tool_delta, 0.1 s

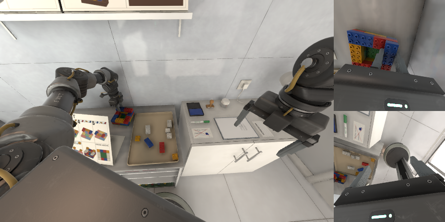R 263 283 168, 0 100 0, 60 0 -80, 110. L -366 619 612, 0 100 0, 15 0 99, 30. Base. Camera 687, 0 73 69, 100 0 0

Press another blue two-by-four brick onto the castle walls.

R500499500 L500500511500500500489 B500500500
